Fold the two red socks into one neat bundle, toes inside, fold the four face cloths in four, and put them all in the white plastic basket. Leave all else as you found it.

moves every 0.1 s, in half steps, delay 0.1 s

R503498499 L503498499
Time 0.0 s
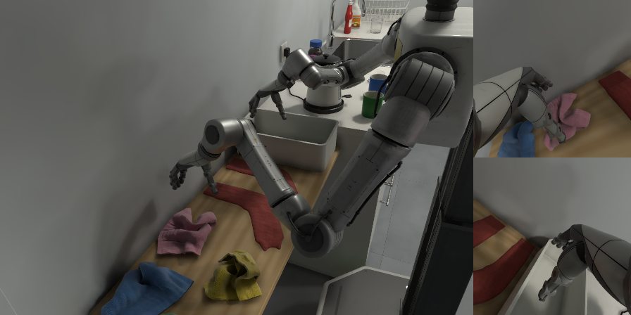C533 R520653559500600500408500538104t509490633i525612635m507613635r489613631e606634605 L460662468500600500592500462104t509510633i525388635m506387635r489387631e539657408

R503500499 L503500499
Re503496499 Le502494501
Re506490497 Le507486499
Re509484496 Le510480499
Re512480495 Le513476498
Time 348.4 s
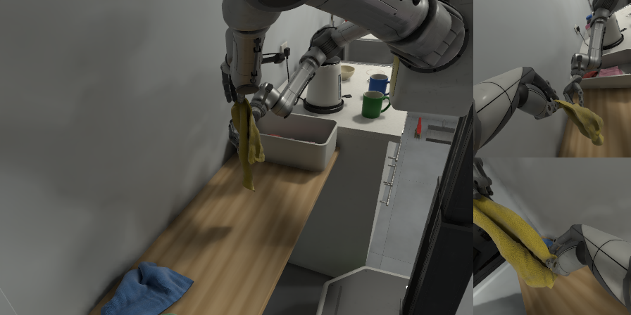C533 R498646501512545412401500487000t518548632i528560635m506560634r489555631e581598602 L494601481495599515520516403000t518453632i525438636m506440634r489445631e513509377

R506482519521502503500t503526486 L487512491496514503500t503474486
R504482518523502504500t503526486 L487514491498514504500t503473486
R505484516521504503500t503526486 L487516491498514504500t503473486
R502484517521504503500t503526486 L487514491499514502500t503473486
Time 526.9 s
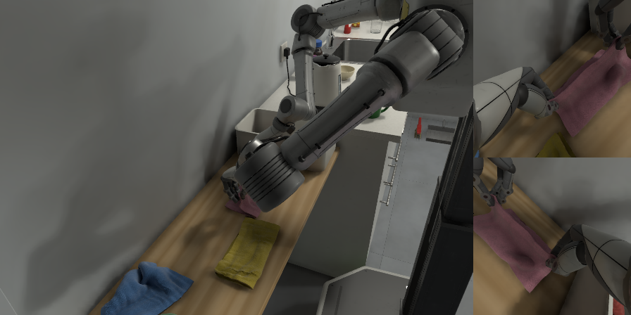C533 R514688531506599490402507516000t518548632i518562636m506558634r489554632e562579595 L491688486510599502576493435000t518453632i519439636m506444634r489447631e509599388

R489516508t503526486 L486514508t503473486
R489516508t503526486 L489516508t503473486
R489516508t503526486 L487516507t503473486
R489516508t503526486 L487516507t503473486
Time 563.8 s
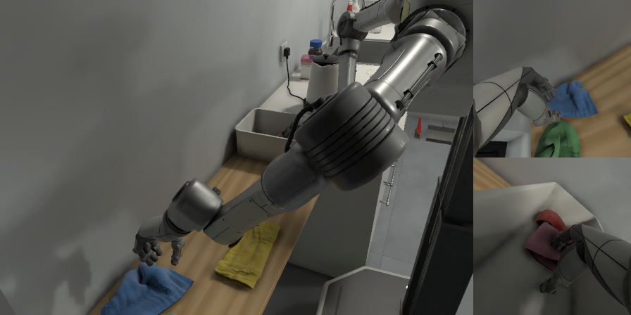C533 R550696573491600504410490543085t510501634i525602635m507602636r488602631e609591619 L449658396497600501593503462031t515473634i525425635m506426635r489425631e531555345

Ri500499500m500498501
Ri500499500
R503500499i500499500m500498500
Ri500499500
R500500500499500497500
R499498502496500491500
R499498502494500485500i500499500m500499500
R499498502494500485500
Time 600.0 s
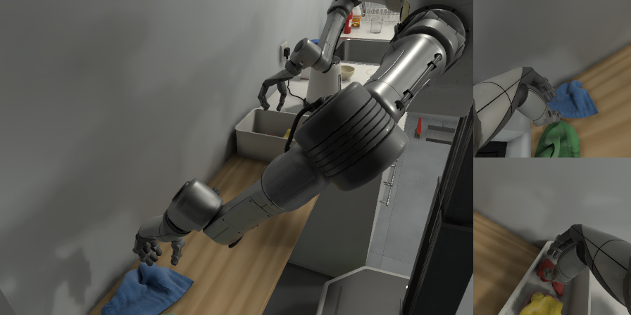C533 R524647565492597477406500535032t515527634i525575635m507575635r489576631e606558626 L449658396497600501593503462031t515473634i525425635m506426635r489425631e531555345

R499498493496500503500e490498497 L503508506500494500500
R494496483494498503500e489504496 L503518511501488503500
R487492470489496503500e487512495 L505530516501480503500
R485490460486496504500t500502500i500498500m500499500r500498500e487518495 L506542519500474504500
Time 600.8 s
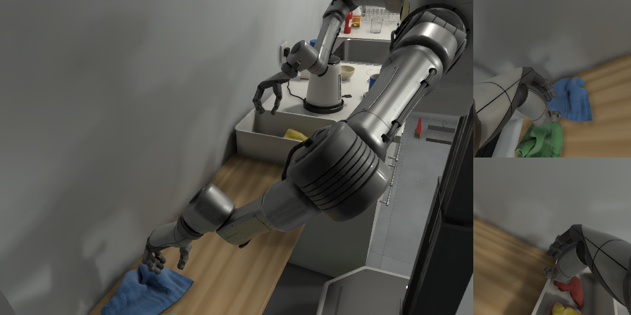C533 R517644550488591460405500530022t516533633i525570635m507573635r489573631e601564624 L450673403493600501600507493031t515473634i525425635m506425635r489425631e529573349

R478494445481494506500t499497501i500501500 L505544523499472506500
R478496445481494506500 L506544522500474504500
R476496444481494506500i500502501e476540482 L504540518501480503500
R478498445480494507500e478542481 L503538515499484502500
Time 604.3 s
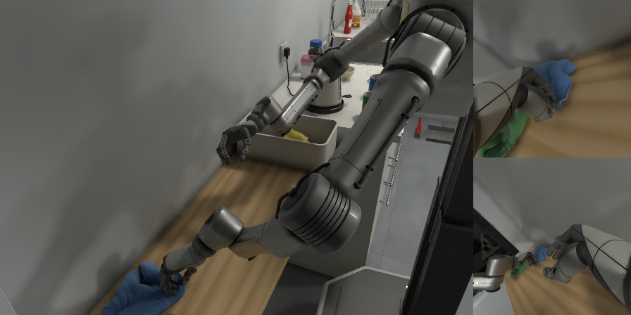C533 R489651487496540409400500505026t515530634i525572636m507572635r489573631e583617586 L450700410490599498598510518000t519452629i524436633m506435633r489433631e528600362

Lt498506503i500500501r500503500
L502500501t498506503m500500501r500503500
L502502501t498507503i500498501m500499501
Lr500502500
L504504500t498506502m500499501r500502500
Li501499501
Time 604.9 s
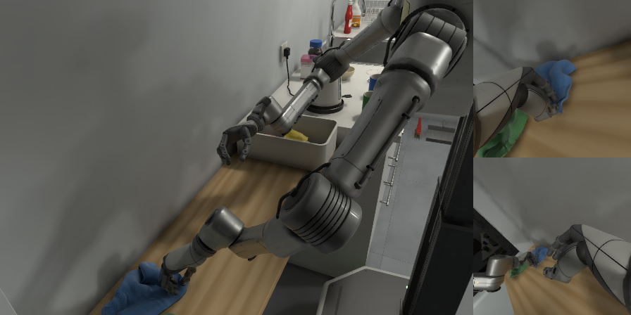C533 R489651487496540409400500505026t515530634i525572636m507572635r489573631e583617586 L449700410489599498598511518004t518456632i524436634m506435634r489439631e528600363

L504502500t498507502i501498501m500499501r500499500
Lt498508503r500495500
Lt498509503i500499501
Lt499506502m500501500r500499500
Lt499503501i500501500r500503500
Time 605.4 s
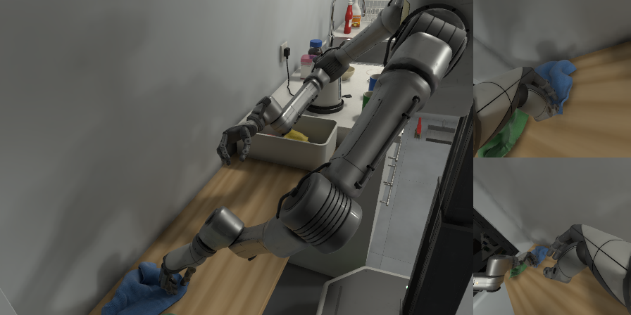C533 R489651487496540409400500505026t515530634i525572636m507572635r489573631e583617586 L449699410489599498598511518007t517458633i525435636m506435635r489434631e528600362

Lt500494498i499505498m500503499r500505500
Lt501488496i499509497m500504499
L504502500t501485494i499510496m500505498
L502500501t502480491i498512495m500506497r500501500
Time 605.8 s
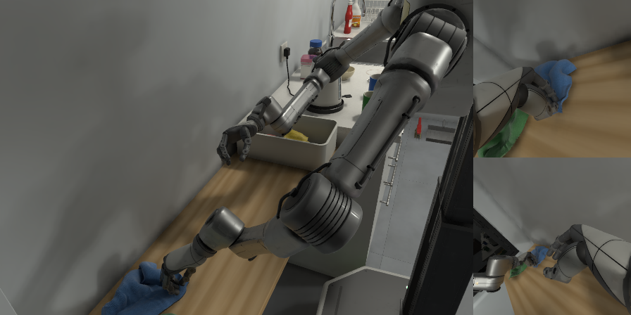C533 R489651487496540409400500505026t515530634i525572636m507572635r489573631e583617586 L450700410490599498598511518000t519451631i524439634m506439634r489439631e528600362

Lt501481491i498513495m500506498r500501500
L502502501t501483491i498513495m500505498
Lt501483491i498514494r500502500
Lt501482491i498516494m499504499
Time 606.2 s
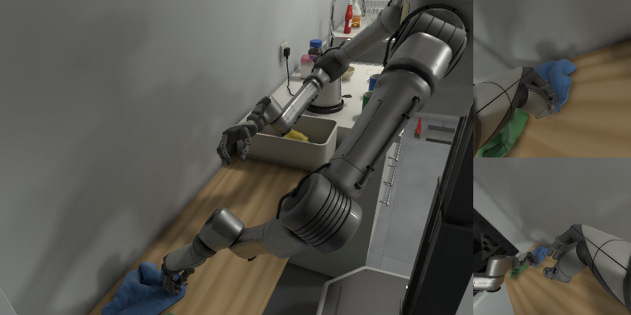C533 R489651487496540409400500505026t515530634i525572636m507572635r489573631e583617586 L450700410489599498598511518000t519447629i524439634m507443632r489441631e528600363

Lt501483491
Lt501482491r500501500
Lt501482491i496517493m500504499r500502500
Lt501482491
Lt501481490
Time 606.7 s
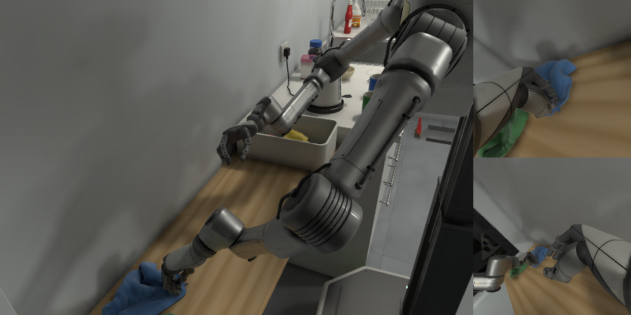C533 R489651487496540409400500505026t515530634i525572636m507572635r489573631e583617586 L449700410489599498598511518000t520446630i525439635m506445633r489443631e528600363

Lt501481490i497518492r500501500
Lt501481490m500503498
Lt501481490i498519492
Lt501481489
Lt501481490m500503499
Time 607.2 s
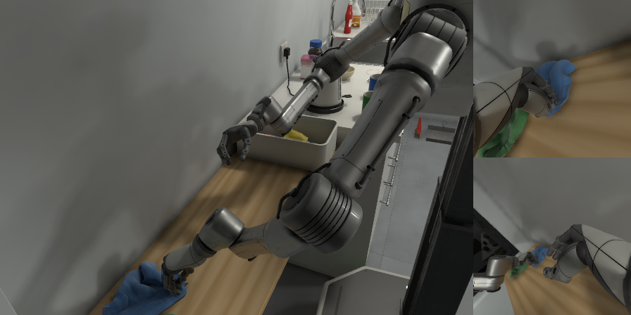C533 R489651487496540409400500505026t515530634i525572636m507572635r489573631e583617586 L449700410489599498598511518000t520445630i527439635m506446632r489444631e528600363

Lt501481490r500501500
Lt501482490
Lt501481490
L504496502t501481490m500503499
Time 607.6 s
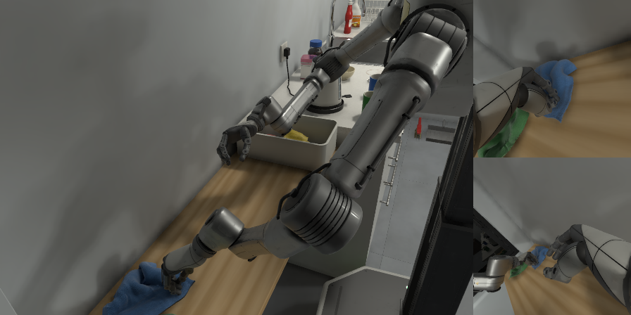C533 R489651487496540409400500504026t515530634i525572636m507572635r489573631e583617586 L449700410489599498598511518000t520445630i527440635m506447632r489445631e528600363

L504488502t501481490
L504488502t501481490
L502490501t501481489i494519492r500501500
Lt501481489m500503498
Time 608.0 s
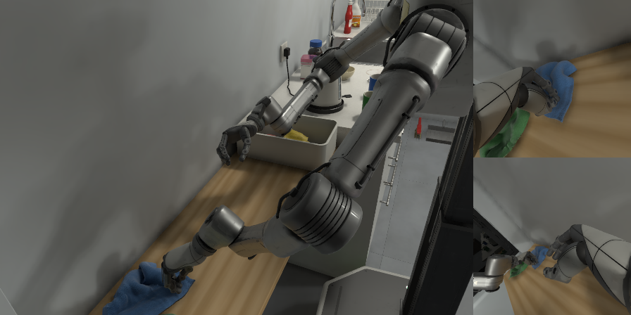C533 R489651487496540409400500505026t515530634i525572636m507572635r489573631e583617586 L450698410490599498598510518000t520444630i528439635m506447632r489445631e528599362

L502496501t501481490m500503499
Lt501481490
L502496501t501482490m500502499r500499500
L503490499501500498500t501494495i497512495m500497500r500496500
L503484499500498496500t499508501i498505499m500494502r500495500
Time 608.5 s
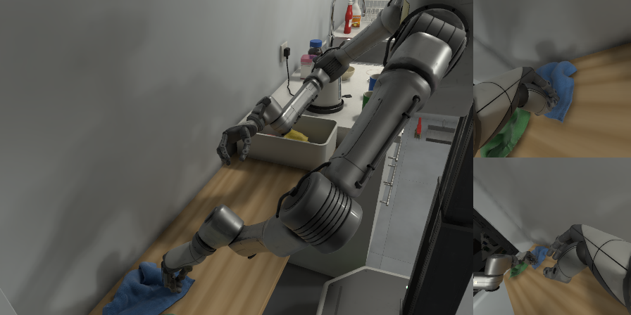C533 R489651487496540409400500505026t515530634i525572636m507572635r489573631e583617586 L449698410490600499598510518000t520444630i527438636m506448632r489445631e528599362

L502482501500500496500t496520503i499497500m500489503r500491500
L501486503500500496500t497517504i500498501m501492504r500495500
L495490504500500496500t497515503i500494501m501492502r500494500
L494494506500500496500t499506501
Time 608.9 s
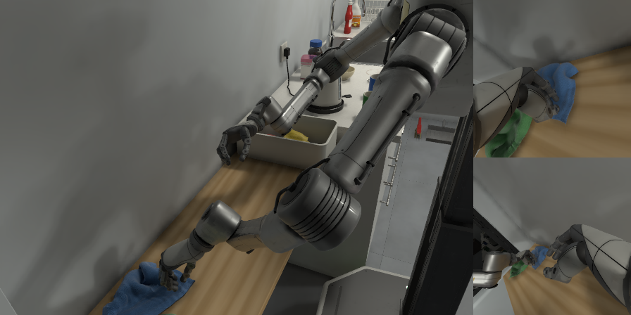C533 R489651487496540409400500505026t515530634i525572636m507572635r489573631e583617586 L449695410494600499598507518009t516463633i526436636m507438636r489437631e527596361

L495496504501500494500t499506501i499495500m500494500r500494500
L499498502501500494500t500502500i500499499m500497500r500498500
L503500499t499504500i500496499m500495500r500495500
L503502499t499506500i500494500m500494500r500494500
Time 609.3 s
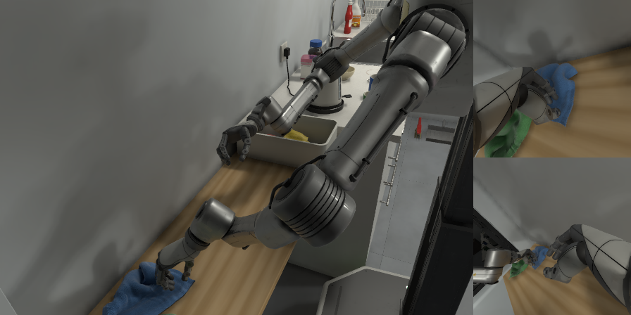C533 R489651487496540409400500505026t515530634i525572636m507572635r489573631e583617586 L448696411497600499598503518019t516467634i525432636m507432635r489432631e525595362

L503504499t499508501i499491500m500491500r500490500
L502506501t498509500i499491500m500490500r500490500
L504510502
L503512504
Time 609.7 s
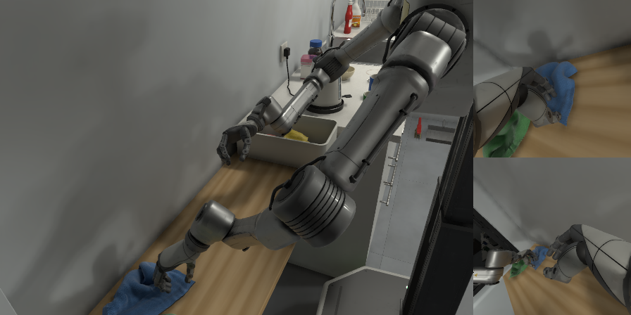C533 R489651487496540409400500505026t515530634i525572636m507572635r489573631e583617586 L448697411497600499598503518037t514476634i525422636m507423635r489422631e525596362

L504512502
L503508499
L503504499
hold
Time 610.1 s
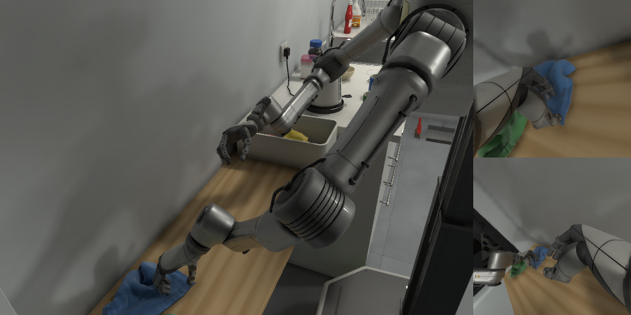C533 R489651487496540409400500505026t515530634i525572636m507572635r489573631e583617586 L448699411497600499598503518041t514478634i524421636m507421635r489420631e526598364

Lm499500500
Li501499500
hold
Lt500500501m500499500
Lt500499501i500502500m500502500r500502500
L503504499t500495500i499504500m500501500r500505500
Lt501486497i499509498m500505499r500507500
L504504500t502474493i499515496m500508498r500506500
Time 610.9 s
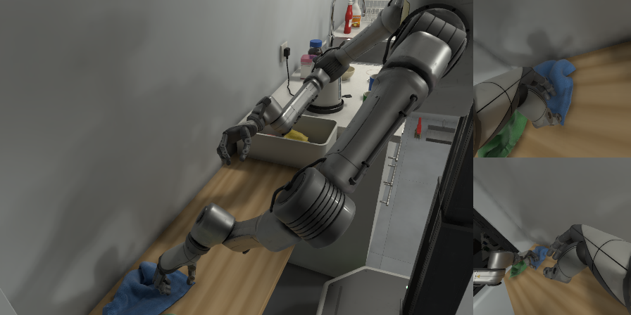C533 R489651487496540409400500505026t515530634i525572636m507572635r489573631e583617586 L448699411497600499598503518040t514478634i525422636m506422635r489422631e526598364

Lt503469490i499517495m500510497r500504500
Lt501478492m500508498r500504500
Lt500489496i499508498m500507499r500505500
L504500502t499493498i499506499
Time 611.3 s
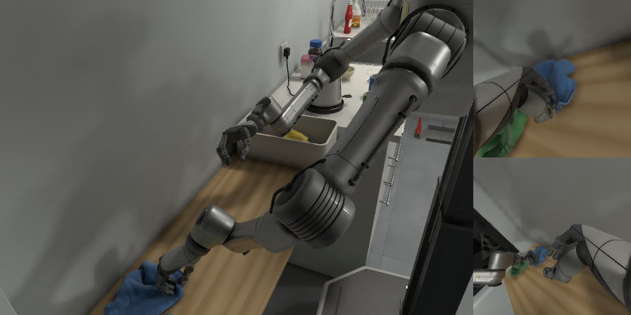C533 R489651487496540409400500504026t515530634i525572636m507572635r489573631e583617586 L448700411497600499598503518003t519453628i524436632m506431632r489429631e526599364

Lt499493498i499507499m500504500r500504500
L502502501501500503500t499494499r500504500
Lt499494498i499508498m500503500r500504500
Lt499494498i500507498r500504500
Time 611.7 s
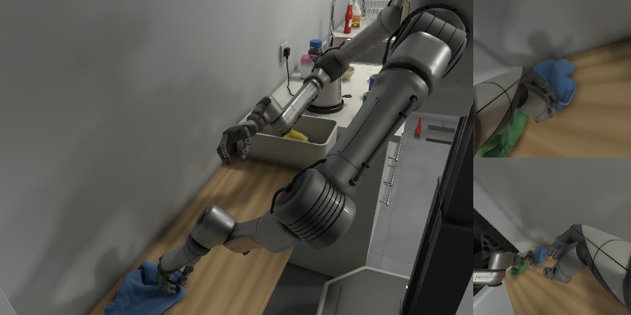C533 R489651487496540409400500505026t515530634i525572636m507572635r489573631e583617586 L448700411496600499598504518001t518453629i524437633m506435633r489434631e526599364

L504504500t500490496i499510497m500504500
Lt500490496
Lt501484494i498513496m500505499r500501500
Lt501482492i498515495m500506498r500502500
Lt501481491m500506498
Lt501480490i499517494m500506498r500503500
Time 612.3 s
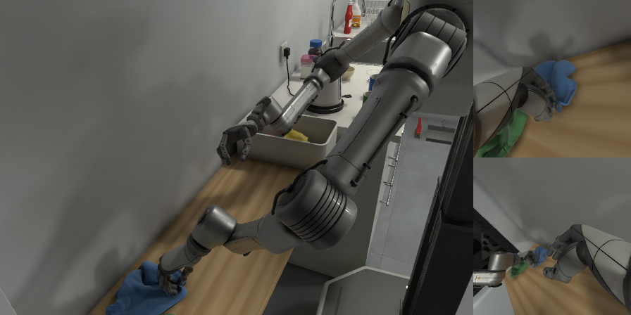C533 R489651487496540409400500505026t515530634i525572636m507572635r489573631e583617586 L448700411496600500598504518000t518453630i524437634m506439633r489438631e527599364

L504504500t502479490m500506498
Lt502479490m500506498
L504504502t502478490i497517493m500507498r500502500
L504502502t502478489
Lt502478489m500508497
Lt502478489i496518493r500502500
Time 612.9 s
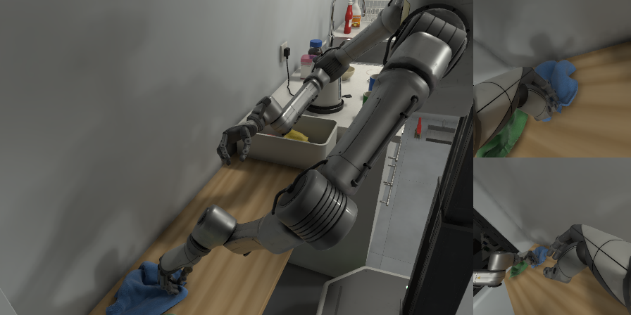C533 R489651487496540409400500505026t515530634i525572636m507572635r489573631e583617586 L448700411496600500598504518000t518452631i525439635m507439634r489442632e527599363

Lt502478489
Lt502477489m499508497
Lt502477489i497519492
Lt502476488m499508496
Lt502476488r500501500
Lt502476488
L504500500497500501500t502476488m500508497
L503492499t502476488
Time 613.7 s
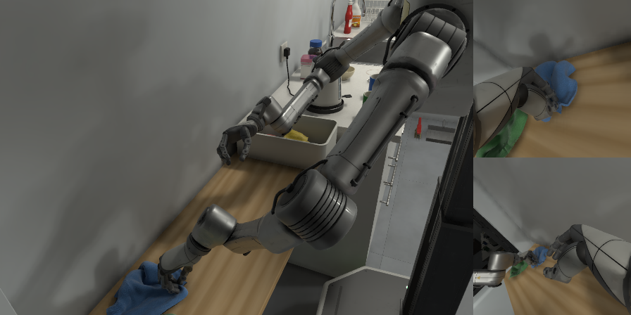C533 R489651487496540409400500505026t515530634i525572636m507572635r489573631e583617586 L448699411495600499598505518000t518453631i523439635m506441634r489444632e527599363

L503480499t502476488
L502464501499504502500t502475488i498520492r500501500
L501450503499506502500t502475488
L501444503500508500500t503475487m500508496
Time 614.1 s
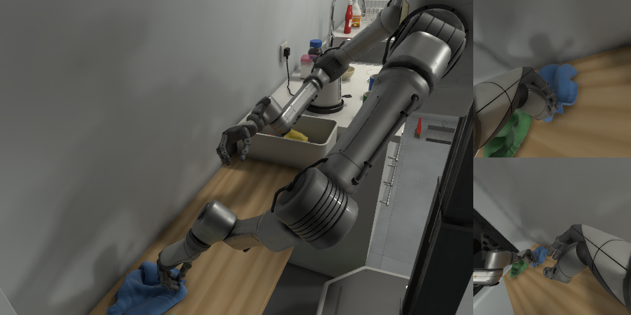C533 R489651487496540409400500504026t515530634i525572636m507572635r489573631e583617586 L448695411495600499599506516000t518453632i523439636m506441635r489445632e527597362

L502440501500512500500t503474487i499521491r500501500
L504438502501518498500t503474487e491444479
L503436504499524497500t503474487m500509496
L503436504500528496500t503474487
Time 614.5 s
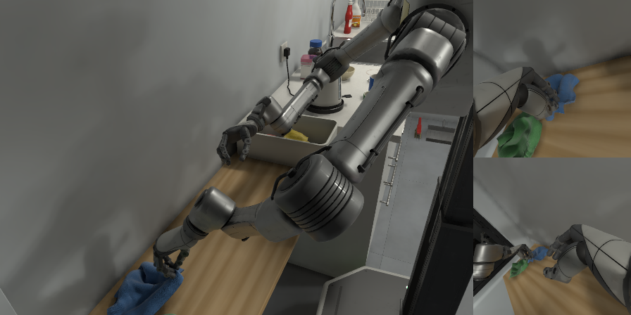C533 R489651487496540409400500504026t515530634i525572636m507572635r489573631e583617586 L448681411495600499600505504000t519450631i526443635m506440635r489446632e525584356

L504438505500530496500t502477488r500501500
L507438504500532496500t502478488m499511495
L507440504500532496500t502478489
L506440506499532497500t502478489
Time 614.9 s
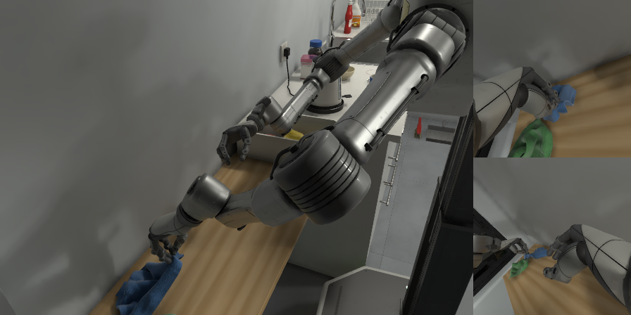C533 R489651487496540409400500504026t515530634i525572636m507572635r489573631e583617586 L449669412498600499598502481000t519447630i527442635m506446633r489446632e526571351

L505442507499532497500t502479489i494518492r500501500
L506444506501530498500t502479489
L506450506501526498500t502479489
L507470504501516498500t502479489i497521491r500498500
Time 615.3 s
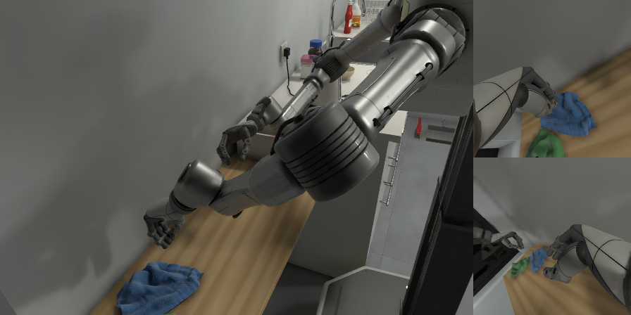C533 R489651487496540409400500505026t515530634i525572636m507572635r489573631e583617586 L450658413499600500592501460000t519447631i523440636m506448632r489447632e526560349

Lt502479488
L502498501t502479488
Lt504482490i497520491m500503499
Lt502490494i498515494m500501500
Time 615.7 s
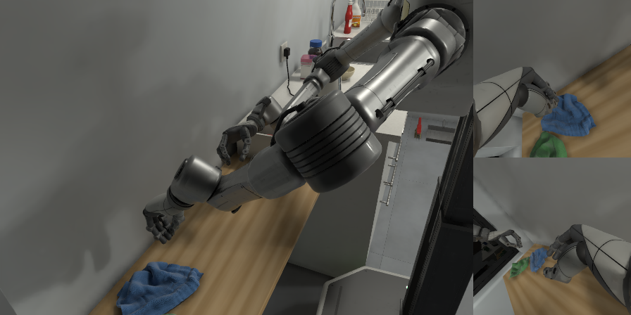C533 R489651487496540409400500505026t515530634i525572636m507572635r489573631e583617586 L450657413500600500591500458000t519447631i522440636m506448632r489445632e526558349

Lt501498498i501510497m500498501
L504498502500498500500t500499498i504508497m500497501r500499500
L504500502500492500500t499504500i501503499m500495502r500497500
L505504503499486502500t498511502i500496500m501492502r500494500
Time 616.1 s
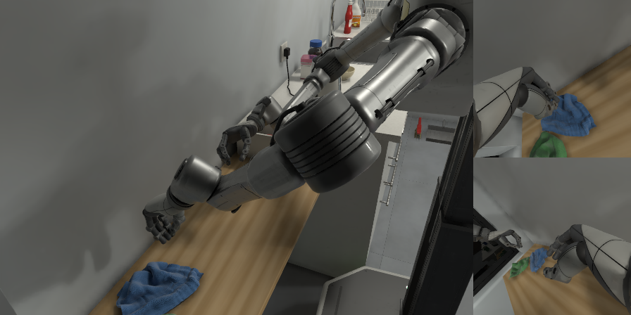C533 R489651487496540409400500505026t515530634i525572636m507572635r489573631e583617586 L450657413500600500592500460000t519450630i525441636m506447633r489444632e526559349

L507508504499480502500t497516503i501491501m501491502r500492499
L507512504501474503500t498512502i501493501m501493501r500494500
L506514506501472503500t498509501i500493501m500492501r500493500
L507518504499470502500i500497500
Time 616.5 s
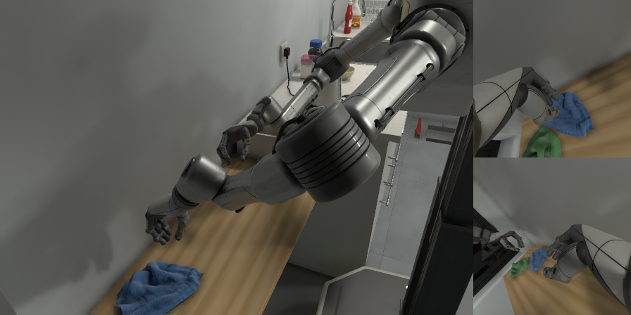C533 R489651487496540409400500505026t515530634i525572636m507572635r489573631e583617586 L450660414499600500597501477014t516465633i526433637m507437635r489436631e526564349

L507520504499472502500t499505500i499495499m500493500r500493500
L507522504499474502500t500502501i500498499m500497500r500496500
L506522506501474503500t499505501i500495500m500495500r500494500
L507526504500476500500t500503501i500497500r500497500
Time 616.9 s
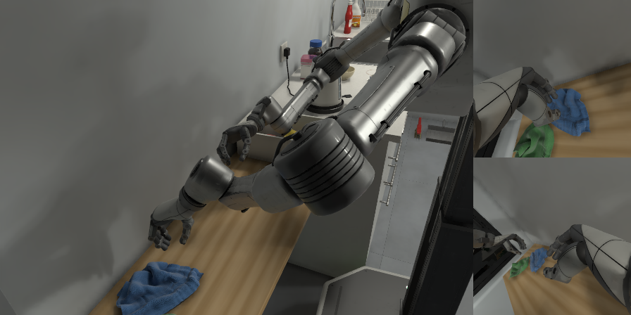C533 R489651487496540409400500505026t515530634i525572636m507572635r489573631e583617586 L451664414498600500600502497024t515470634i525429636m507430635r489429631e525571351

L506526506500478500500t499505500i500495500m500494500r500494500
L504526505499480502500t500501500i500499499m500498500r500498500
L505528503499482502500t499504500i500496500m500496500r500496500e493532517
L505532503499484502500t500501500i500499500m500498500r500498500e493530517
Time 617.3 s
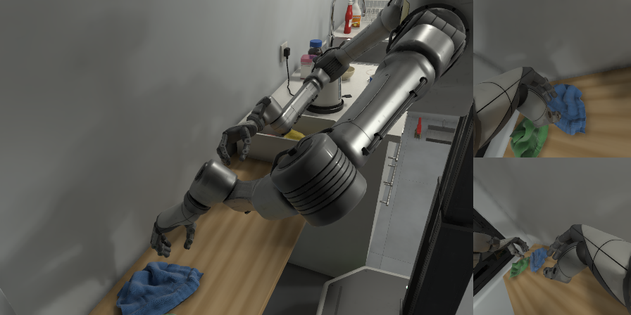C533 R489651487496540409400500505026t515530634i525572636m507572635r489573631e583617586 L452671415498600500599503511032t515473634i525425635m507425635r489425631e525578354

L505530503499486502500t499505500i500495500m500495500r500495500
L505532503499488502500t499507500i500493500m500493500r500493500
L504532502500490500500t498510500i500490500m500490500r500490500
L504534502500492500500t499508500i500492500m500492500r500492500
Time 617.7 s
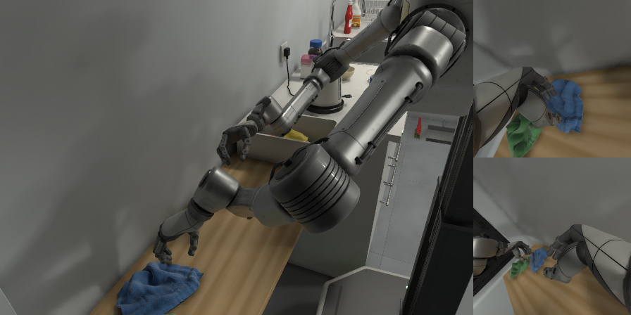C533 R489651487496540409400500505026t515530634i525572636m507572635r489573631e583617586 L452677415497600499598503520044t514479634i525419636m507419635r489418631e524583356

L504534502500494500500t499505500m500495500
L504534502499496502500
L504536502
L504538502
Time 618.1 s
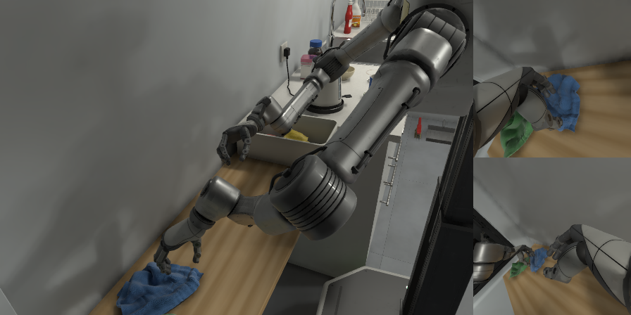C533 R489651487496540409400500505026t515530634i525572636m507572635r489573631e583617586 L452686415497600499597503524057t513486634i525413636m507413635r489412631e525591360

L502542501e498528520
L503544499e498528520
L504542502e501528519
L504536500
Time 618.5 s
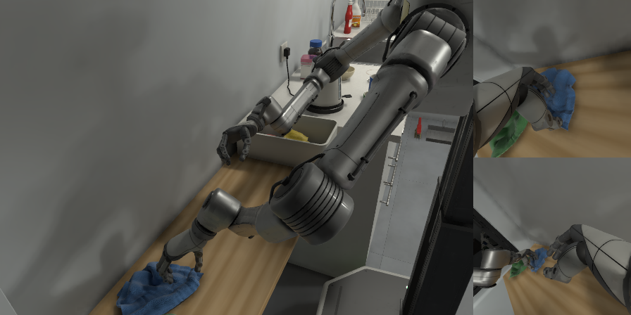C533 R489651487496540409400500505026t515530634i525572636m507572635r489573631e583617586 L452695415497600499597503523057t513486634i525413636m507413635r489412631e525596363

L502526501
L502516501
hold
hold
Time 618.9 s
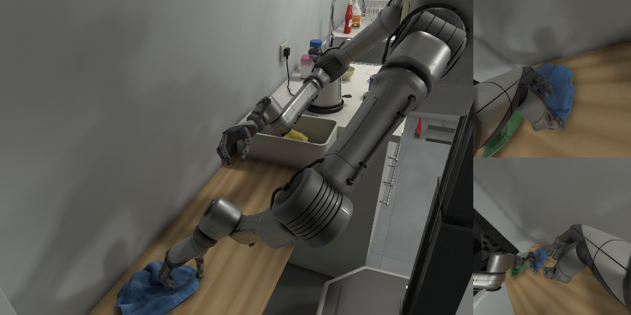C533 R489651487496540409400500505026t515530634i525572636m507572635r489573631e583617586 L452699415497600499597504523057t513486634i525413635m507413635r489412631e525599365

Li500499500
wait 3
Lt500499500i500501500r500503500
Lt500493500i500504500m500502500r500506500
L504502502t501483498i499509499m500505499
Lt502471494i499516498m500509498
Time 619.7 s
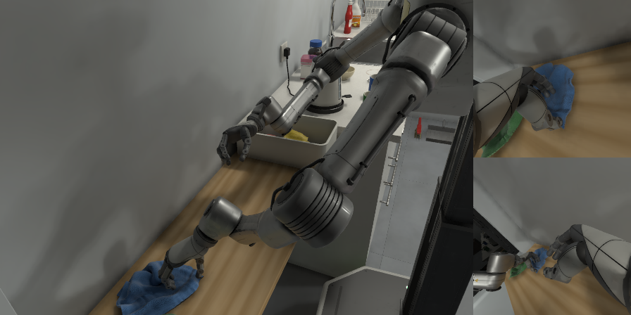C533 R489651487496540409400500505026t515530634i525572636m507572635r489573631e583617586 L452699416497600499597504523050t513481634i525415635m507414635r489417631e525599365

Lt503467491i499520497m500512498r500504500
L503502499t501478493i499516497m500510498r500506500
L503500499501500503500t499491498m500508499r500509500
L504500500t497504503i500503500m500504500r500509500
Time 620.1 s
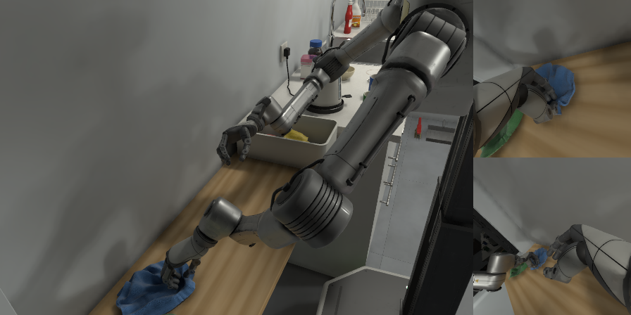C533 R489651487496540409400500505026t515530634i525572636m507572635r489573631e583617586 L452700416496600499597504523006t519452627i524433633m507427633r489423631e526600365

L504502500t497506503i500501500m500502501r500506500
Lt497511504i501497501m500499501r500501500
Lt497515505i501494502m500498502r500498500
L504504500t497516505i501493503
